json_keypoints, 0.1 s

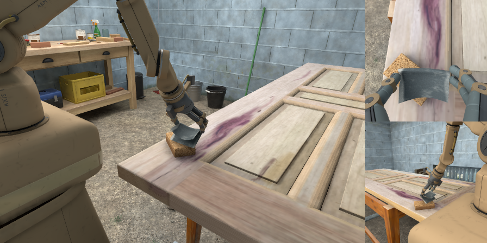R 432 -158 886, 55 0 -83, 10 -99 7, 74, tips 0 -47 122, 10 42 123, -10 43 123. Camera -91 -536 1173, 73 56 -40, 62 -79 1
{"arm": {"points": [365.6, -157.7, 985.6, 427.3, -110.9, 882.5, 436.7, -204.5, 888.7], "thumb": [0.0, -46.5, 121.8], "index": [9.7, 41.5, 123.1], "middle": [-9.7, 42.6, 123.0]}}

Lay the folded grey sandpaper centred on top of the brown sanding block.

{"arm": {"points": [373.5, -132.1, 969.2, 434.2, -83.0, 867.1, 447.2, -173.7, 872.5], "thumb": [0.0, -44.8, 121.8], "index": [9.7, 41.1, 123.1], "middle": [-9.7, 42.0, 123.0]}}
